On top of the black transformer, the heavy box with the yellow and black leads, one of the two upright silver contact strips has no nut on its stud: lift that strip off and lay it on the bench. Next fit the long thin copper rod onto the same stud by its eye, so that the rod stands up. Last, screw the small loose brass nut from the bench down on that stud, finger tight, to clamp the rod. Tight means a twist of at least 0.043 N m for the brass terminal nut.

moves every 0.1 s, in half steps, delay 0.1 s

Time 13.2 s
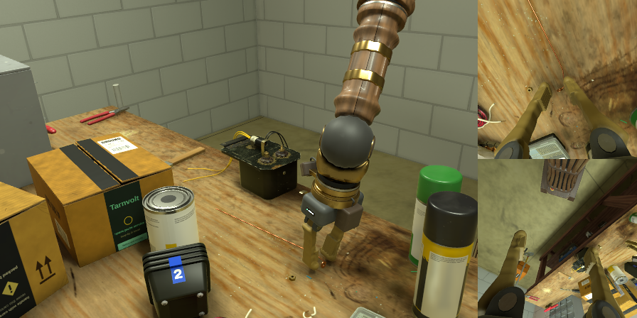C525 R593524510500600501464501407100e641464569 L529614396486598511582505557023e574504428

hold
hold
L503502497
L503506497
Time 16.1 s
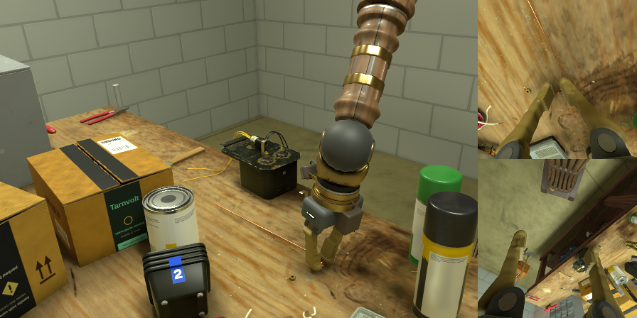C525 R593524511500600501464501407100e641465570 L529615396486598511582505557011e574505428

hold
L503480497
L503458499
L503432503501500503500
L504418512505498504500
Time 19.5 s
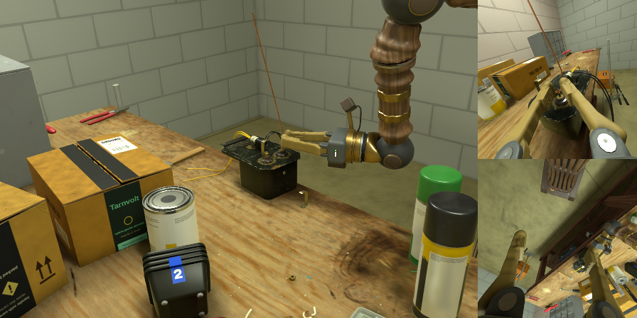C525 R593525510500600501464501407100e641465570 L521588465407498536536502593011e573514428

L500500500497500508500e501526492
L500500500497500508500e501528490
Le501524490
L500500500496500505500
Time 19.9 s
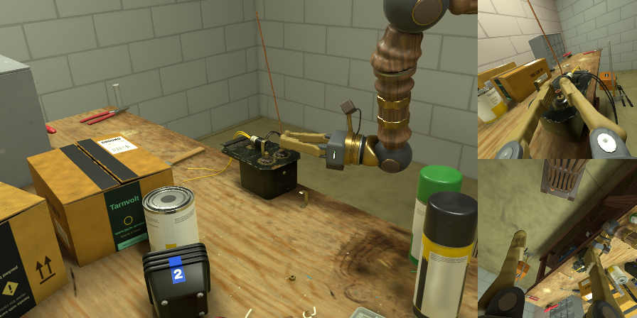C525 R593524510500600501464501407100e641465570 L520588465407495536536505593011e573517425

L502500501496502505500e501526496
Le501520503
L503498499499500504500
hold
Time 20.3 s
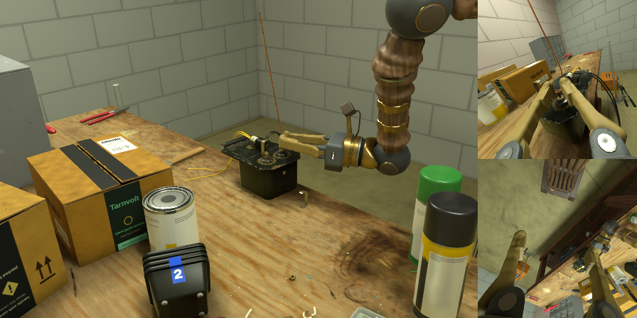C525 R593524511500600501464501407100e641464570 L520589465407493536536507593011e574519423

hold
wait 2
L504500499
Le501516498
L504504501
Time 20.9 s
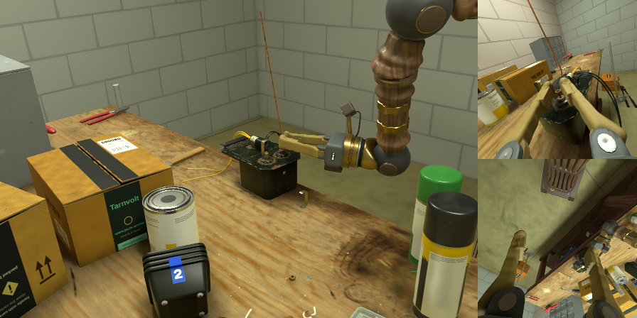C525 R593525510500600501464501407100e641464570 L520589465407492536536507593011e574520423

Le503522486
L503504499
L503504499e504524489
L503506499e503522491
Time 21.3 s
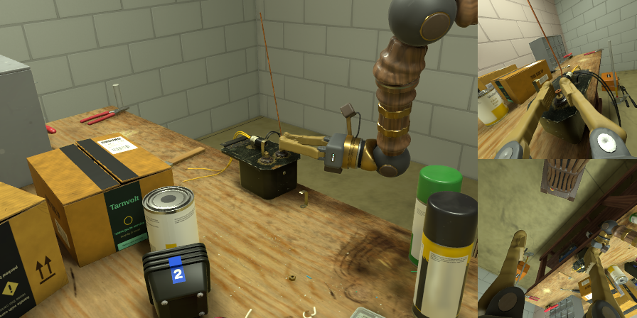C525 R593524510500600501464501407100e641465570 L520589466407492536535507593011e574521420

L504508499e504524489
R504500501 L503496499500500500500e499510516
Le498504518
hold
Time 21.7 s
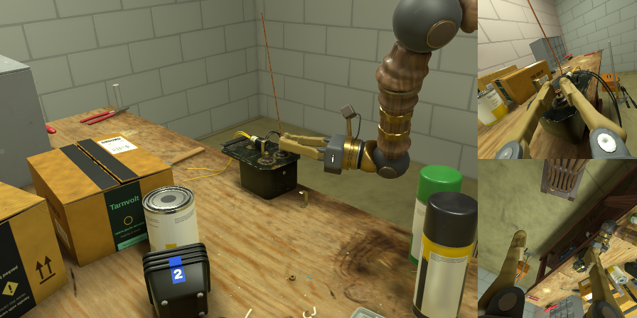C525 R594524511500600501464501407100e641465570 L520590466407492536536507593011e575523417

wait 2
L504498499
L504498499
hold
L507498498e501514503
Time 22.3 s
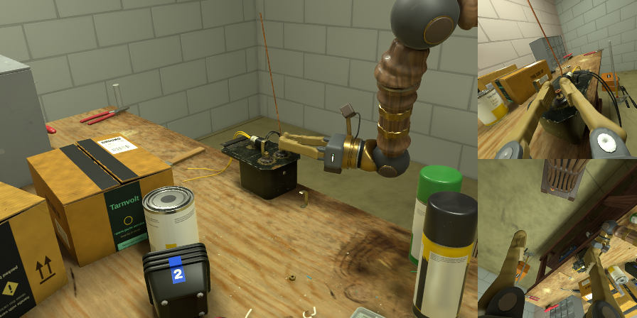C525 R593525511500600501464501407100e641464570 L520589466407492536535507593011e574522418

Le503516492
L505498497
hold
R503498497 L503500499500502500500
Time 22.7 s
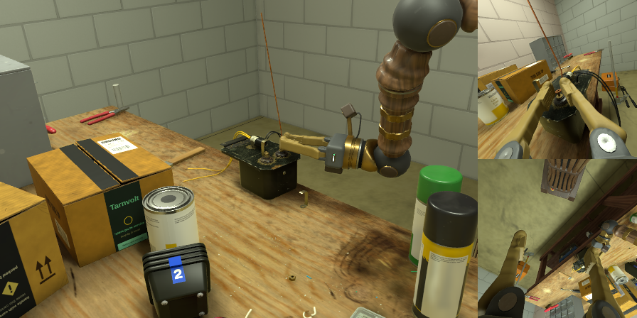C525 R593525511500600501464501407100e641465570 L520589466407492536535507593011e575523416

hold
L503504499
hold
L503508499
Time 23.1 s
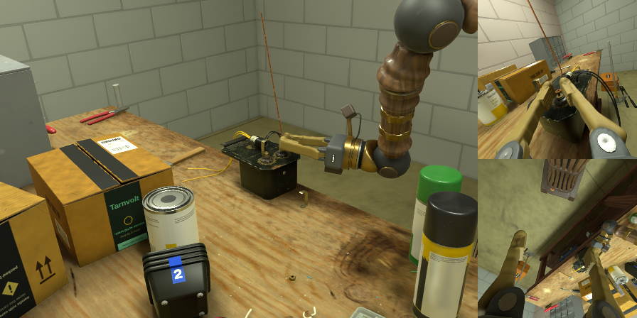C525 R593525511500600501464501407100e641465570 L520590465407492537536507593011e575523416

R504500501 L503496499
hold
hold
hold
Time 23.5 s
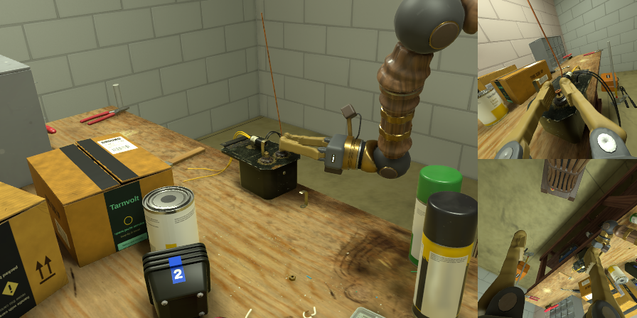C525 R594525511500600501464501407100e641465570 L520590465407492537536507593011e575523415

hold
hold
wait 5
L503500499
L503502499
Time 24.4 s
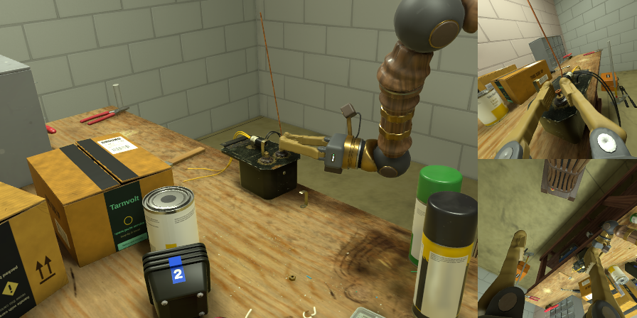C525 R594525511500600501464501407100e641465570 L520589465407492537536507593011e575523415

L504504499
L504504499
L504506499
L504508499
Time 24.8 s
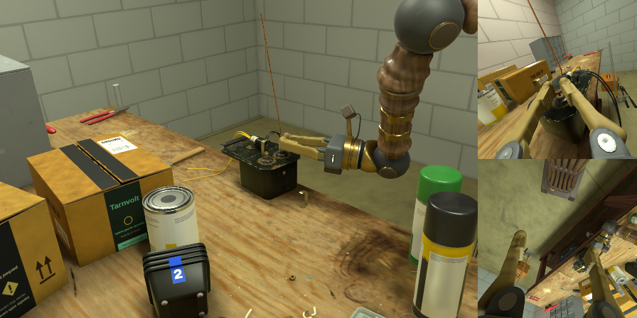C525 R594525511500600501464501407100e641465570 L520590465407492536536507593011e575523416

R504500501 L503496499500500500500
hold
hold
hold
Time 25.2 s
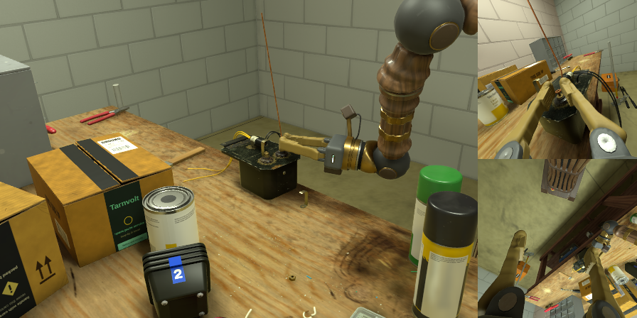C525 R594525511500600501464501407100e642465571 L520590465407491536536507593011e575524416

L504498499
L504498499
L504500499498500499500
L504500499
L504502499
